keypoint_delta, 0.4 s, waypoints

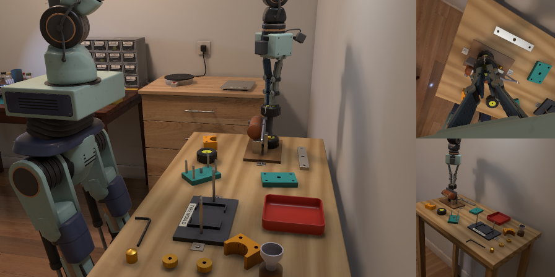R 177 271 1076, 1 100 0, 50 0 -87, 8. Base. Camera 430, -1 34 94, 100 1 0

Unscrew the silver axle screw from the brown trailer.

R500500499491500480509500524 B500500500
